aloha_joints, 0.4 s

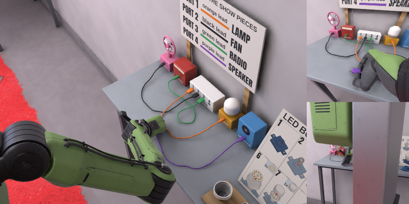R joints -19 47 89 -46 117, 404 -529 -1, 48 7 -87, 16 -99 0, 5, tips 18 32 106, 18 60 108, 7 44 67, -10 41 58. Torso joints 823. Base. Camera -464 -300 1127, 65 -19 -74, -37 -93 -8
[-0.334, 0.818, 1.554, -0.808, 2.034, 0.05, 0.018, 0.032, 0.106, 0.018, 0.060, 0.108, 0.007, 0.044, 0.067, -0.010, 0.041, 0.058, 0.823, 0.000, 0.000, 0.000]

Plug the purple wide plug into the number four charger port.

[-0.401, 0.914, 1.684, -0.896, 2.139, 0.00, 0.018, 0.035, 0.104, 0.019, 0.055, 0.106, 0.007, 0.045, 0.064, -0.010, 0.043, 0.056, 0.824, 0.000, 0.000, 0.000]
